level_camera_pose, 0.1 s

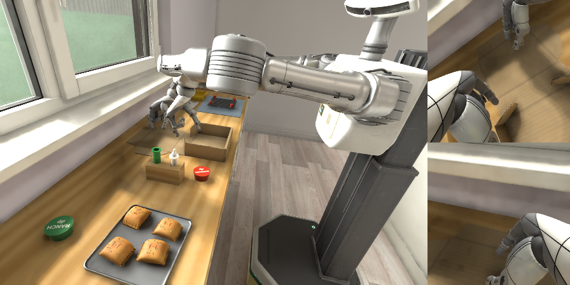R -220 426 890, 4 86 -51, -96 18 23, 22, tips 14 24 134, 16 78 135, 7 47 80, -11 44 71. L -75 370 756, 42 91 -6, 90 -42 -12, 52, tips 11 -4 134, 17 -97 136, 6 -47 81, -11 -43 72. Base. Camera 468, 4 48 88, 100 -7 0
R445607472504586449404518523022t500500500i500500500m500500500r500500500 L481592439542591494590458488052t500500500i500500500m500500500r500500500 B500500500

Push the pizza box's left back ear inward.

R444610472504586450404518523023i500499500 L481597439542591494590458489041t500489500i500510500m500500498r501499498
